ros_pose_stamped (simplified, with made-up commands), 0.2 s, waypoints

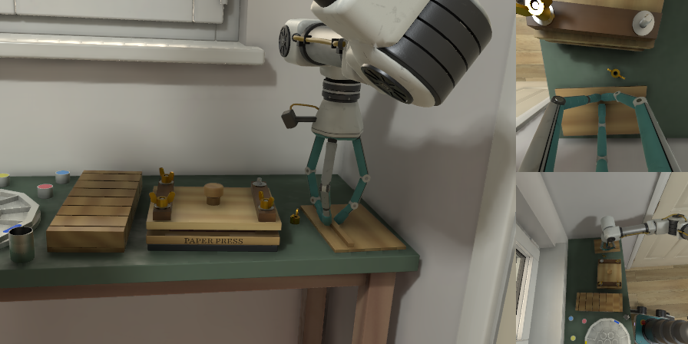R 462 -487 19, 0 0 -100, 95 -30 0, 5, tips 0 -8 198, 5 1 199, -13 7 200. Base. Camera -451 -380 380, 95 2 -30, 4 -100 5
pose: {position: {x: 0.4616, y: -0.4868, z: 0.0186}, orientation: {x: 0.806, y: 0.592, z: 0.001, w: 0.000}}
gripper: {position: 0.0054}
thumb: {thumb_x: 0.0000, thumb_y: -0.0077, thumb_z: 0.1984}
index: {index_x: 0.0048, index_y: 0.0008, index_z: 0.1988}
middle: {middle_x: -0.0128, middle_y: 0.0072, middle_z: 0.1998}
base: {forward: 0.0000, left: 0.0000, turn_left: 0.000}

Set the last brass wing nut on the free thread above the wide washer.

pose: {position: {x: 0.4633, y: -0.4941, z: 0.0190}, orientation: {x: 0.806, y: 0.592, z: 0.001, w: 0.001}}
gripper: {position: 0.0000}
thumb: {thumb_x: 0.0000, thumb_y: -0.0031, thumb_z: 0.1967}
index: {index_x: -0.0050, index_y: -0.0003, index_z: 0.1950}
middle: {middle_x: -0.0019, middle_y: 0.0010, middle_z: 0.1959}
base: {forward: 0.0002, left: 0.0000, turn_left: 0.000}
